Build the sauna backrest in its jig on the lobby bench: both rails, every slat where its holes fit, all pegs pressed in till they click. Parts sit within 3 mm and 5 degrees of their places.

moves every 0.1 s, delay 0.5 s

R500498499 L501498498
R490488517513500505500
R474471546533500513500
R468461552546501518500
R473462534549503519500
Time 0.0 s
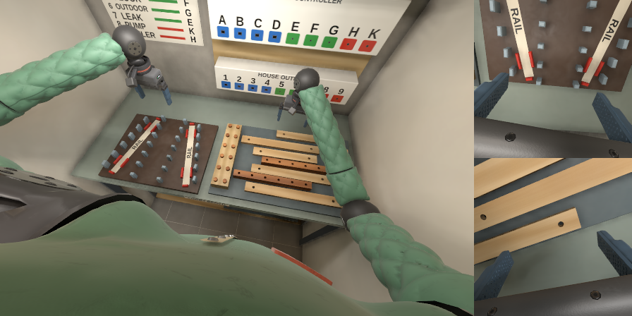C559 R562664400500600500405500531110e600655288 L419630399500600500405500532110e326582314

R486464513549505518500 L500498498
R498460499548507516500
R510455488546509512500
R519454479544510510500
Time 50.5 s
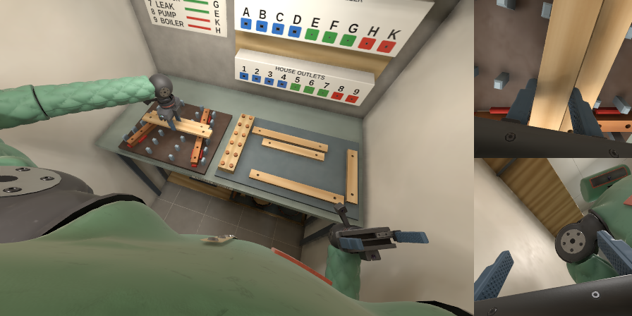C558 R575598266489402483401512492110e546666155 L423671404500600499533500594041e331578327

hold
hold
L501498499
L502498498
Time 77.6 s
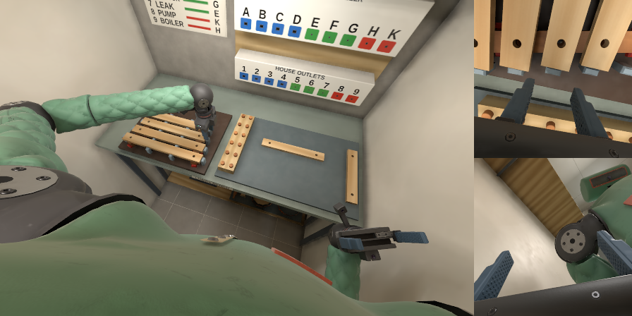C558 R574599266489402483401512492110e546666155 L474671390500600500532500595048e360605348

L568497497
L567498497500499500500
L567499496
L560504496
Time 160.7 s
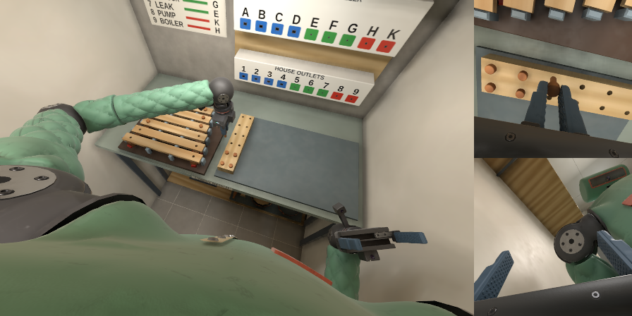C558 R574599266489402483401512492110e545666155 L480662388500600500533500594015e360605348

L490510501
hold
L500499499
hold
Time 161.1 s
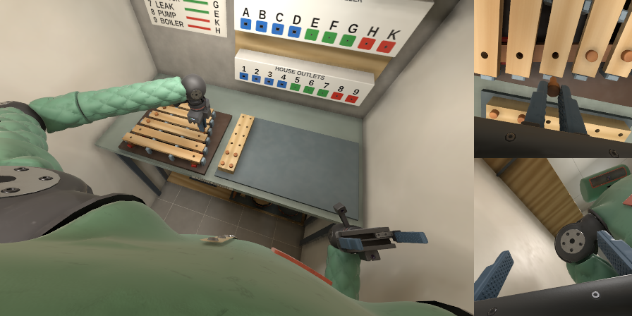C558 R574599266489402483401512492110e546666155 L457664393500600500533500595015e345595338

hold
hold
L500501499
L500505499
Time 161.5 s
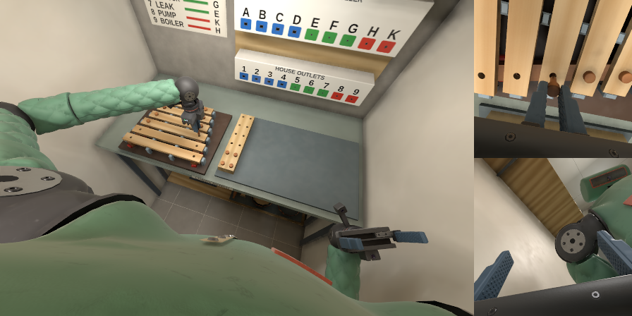C558 R574599266489402483401512492110e546666155 L454667394500600499533501594015e344594337

L501511499
L501514499
L501516498
L501517498501500500500
L501518498
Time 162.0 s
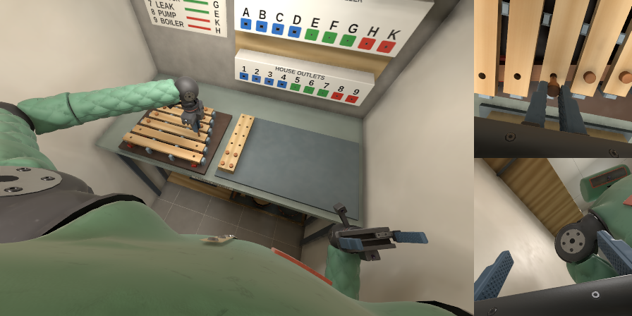C558 R574599266489402483401512492110e546666155 L454668394500600499533500595015e344594337

L500520499
L500516499
L500508499
L500502499
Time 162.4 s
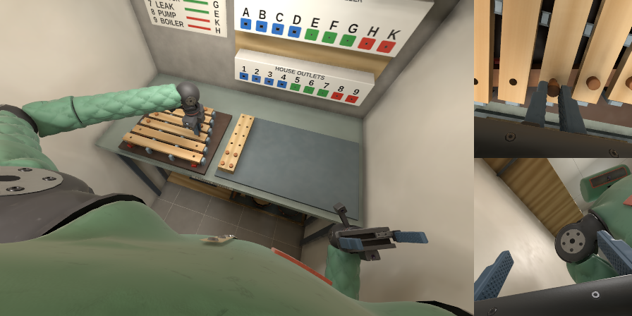C558 R574599266489402483401512492110e546666155 L454674394500600500533500594016e345597336

L500498499
hold
hold
hold
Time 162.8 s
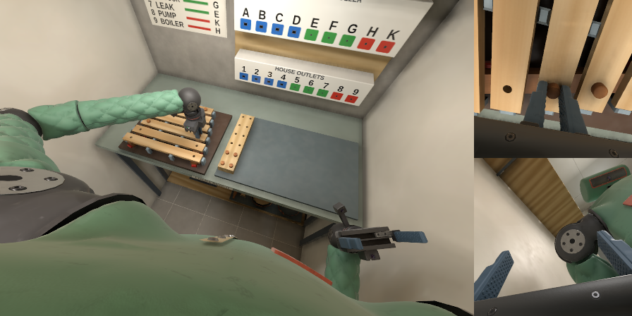C558 R574599267489402483401512492110e546666156 L454678395500600500533500594016e345599337

L500497499500500500516
hold
hold
hold
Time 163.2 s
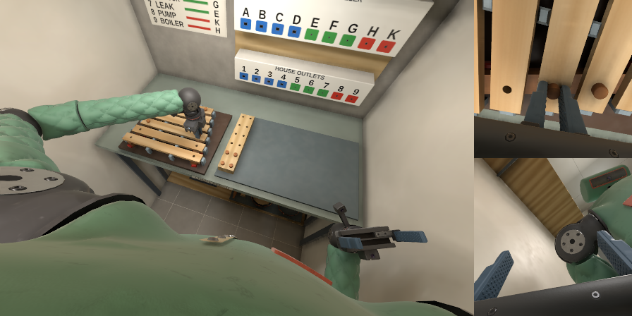C558 R574599266489402483401512492110e546666155 L454678394500600500533500595016e345599336

hold
hold
hold
hold
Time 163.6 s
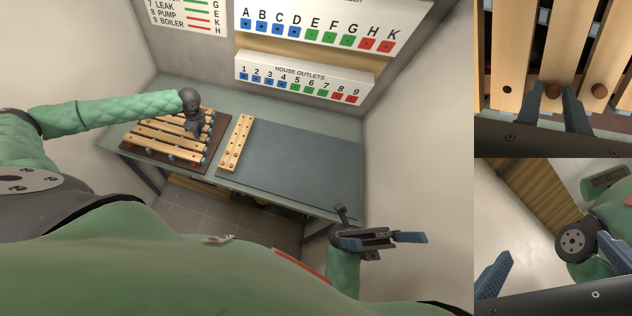C558 R574599266489402483401512492110e546666155 L454678394500600500533500595032e345598336

L501495498
L502488498
L511482492
L526480483e510504510
L541485474e518513514
L550494468
L554501465
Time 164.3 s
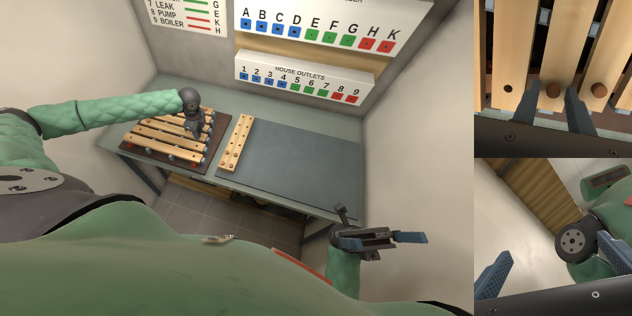C558 R574599266489402483401512492110e546666155 L454676394500600500533500595032e345598336

L555503465
L544508471
L531516479
L516520488
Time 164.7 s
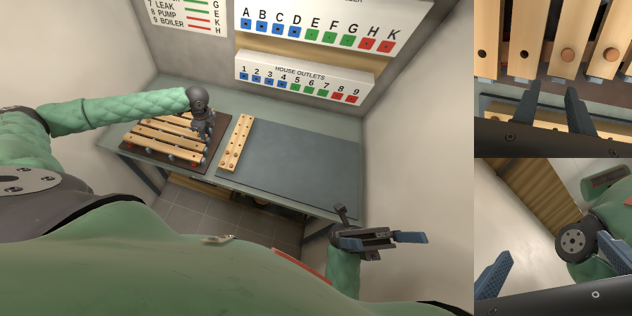C558 R574599266489402483401512492110e546666155 L469671385500600500533500595032e352603341

L507519494
L501512498
L500505499
hold
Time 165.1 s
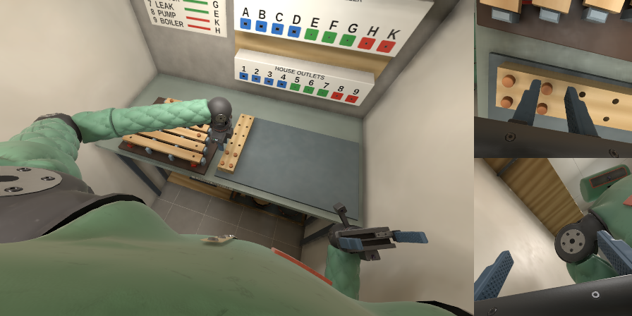C558 R574599266489402483401512492110e545666155 L486675373500600500533500595032e364614345

hold
hold
L500498499500500500468
hold
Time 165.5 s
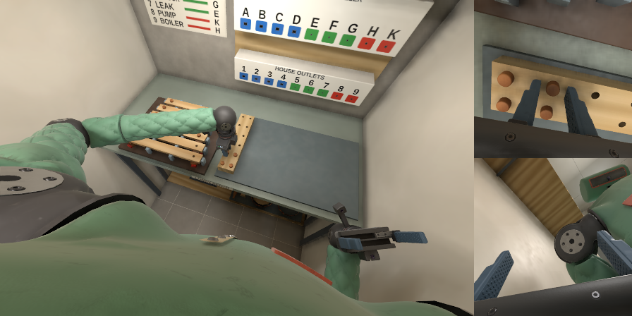C558 R574599266489402483401512492110e545666155 L488681372500600500533500595032e366617344

hold
hold
hold
hold
hold
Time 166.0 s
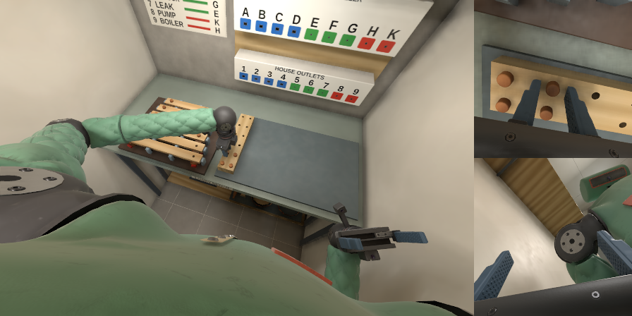C558 R574599266489402483401512492110e545666155 L488681372500600500533500594017e366617344

hold
L501494499
L501486499
L501474499
L500463498
L489460502
L468465508
L449475514
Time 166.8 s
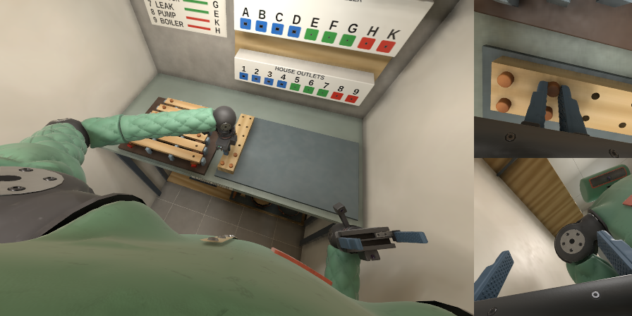C558 R574599266489402483401512492110e545666155 L488680372500600500533500594015e366617345

L438488517
L434497518
L435500518
L434500519
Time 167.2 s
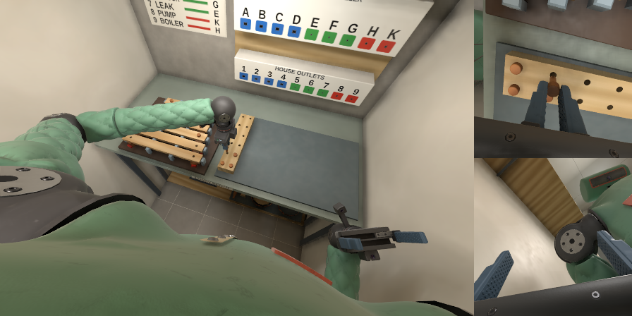C558 R574599266489402483401512492110e545666155 L485666373500600500533500594015e360609345

L436499519
L435498519
L435499518
L433499519
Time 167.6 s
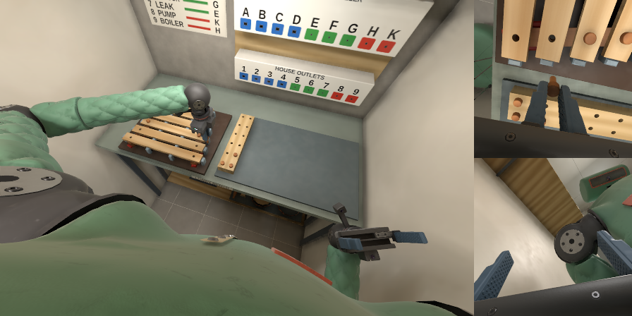C558 R574599266489402483401512492110e546666155 L460662380500600500533500594015e341592334

L434499518
L435499518
L434499519501500501500
L437500518
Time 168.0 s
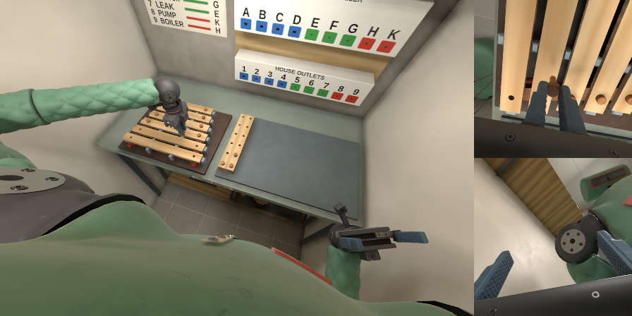C558 R574599266489402483401512492110e546666155 L433662389500600499533501594015e328576323

L441500517
L454503513
L471509507
L488510502
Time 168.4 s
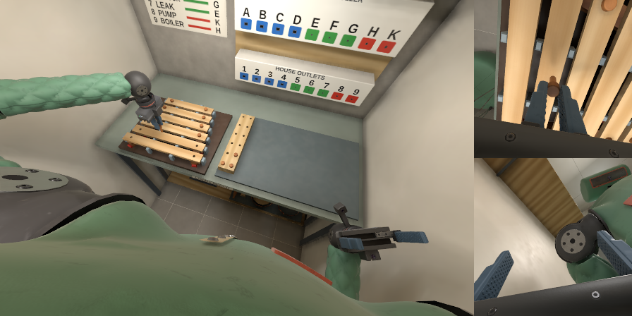C558 R575599266489402483401512492110e547666155 L405663397500600499533501595015e321561314

L497504500
hold
hold
hold
